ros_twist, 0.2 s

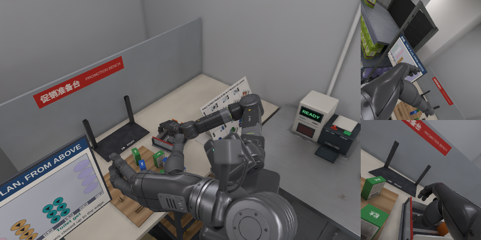R 494 -442 1017, 41 -8 -91, 84 -36 41, 47, tips 15 16 124, 24 77 125, 6 78 126, -10 40 66, -21 39 59. L 139 180 1668, 64 -75 -18, -74 -66 10, 96, tips 15 12 123, 21 -106 124, 4 -106 125, -13 -107 122, -28 -104 102. Base. Camera -58 431 1999, 35 -68 -65, -91 -41 -6

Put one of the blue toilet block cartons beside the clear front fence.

right_twist: {linear: {x: 0.036, y: 0.209, z: -0.003}, angular: {x: -0.56, y: 0.35, z: 1.05}}
right_gripper: {position: 0.047}
right_thumb: {thumb_x: 0.000, thumb_y: 0.000, thumb_z: 0.000}
right_index: {index_x: 0.000, index_y: 0.000, index_z: 0.000}
right_middle: {middle_x: 0.000, middle_y: 0.000, middle_z: 0.000}
right_ring: {ring_x: 0.000, ring_y: 0.000, ring_z: 0.000}
right_little: {little_x: 0.000, little_y: 0.000, little_z: 0.000}
left_twist: {linear: {x: 0.000, y: 0.002, z: 0.000}, angular: {x: 0.00, y: 0.00, z: 0.00}}
left_gripper: {position: 0.096}
left_thumb: {thumb_x: 0.000, thumb_y: 0.000, thumb_z: 0.000}
left_index: {index_x: 0.000, index_y: 0.000, index_z: 0.000}
left_middle: {middle_x: 0.000, middle_y: 0.000, middle_z: 0.000}
left_ring: {ring_x: 0.000, ring_y: 0.000, ring_z: 0.000}
left_little: {little_x: 0.000, little_y: 0.000, little_z: 0.000}
cmd_vel: {linear: {x: 0.000, y: 0.000}, angular: {z: 0.00}}
